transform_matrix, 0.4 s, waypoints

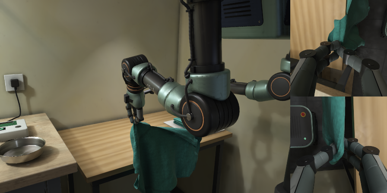R 445 -148 100, 7 38 -92, 100 2 9, 0, tips 0 -8 146, 12 6 147, -12 6 148. L 439 172 222, 37 -20 -91, -93 -1 -37, 0, tips 0 5 146, 12 -4 148, -12 -6 147. Base. Camera -294 564 520, 84 -49 -24, -51 -86 1
right matrix: -0.048 0.996 0.074 0.445 0.926 0.016 0.378 -0.148 0.375 0.087 -0.923 0.100; gripper: 0.000; thumb: 0.000 -0.008 0.146; index: 0.012 0.006 0.147; middle: -0.012 0.006 0.148
left matrix: -0.063 -0.928 0.367 0.439 -0.980 -0.012 -0.199 0.172 0.189 -0.372 -0.909 0.222; gripper: 0.000; thumb: 0.000 0.005 0.146; index: 0.012 -0.004 0.148; middle: -0.012 -0.006 0.147
base: 0.000 0.000 0.000

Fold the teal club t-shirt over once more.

right matrix: -0.048 0.996 0.074 0.446 0.926 0.017 0.378 -0.148 0.375 0.086 -0.923 0.056; thumb: 0.000 0.024 0.126; index: 0.012 -0.018 0.134; middle: -0.012 -0.021 0.133
left matrix: -0.063 -0.928 0.367 0.439 -0.980 -0.012 -0.197 0.173 0.188 -0.373 -0.909 0.178; thumb: 0.000 -0.024 0.126; index: 0.012 0.021 0.133; middle: -0.012 0.018 0.133
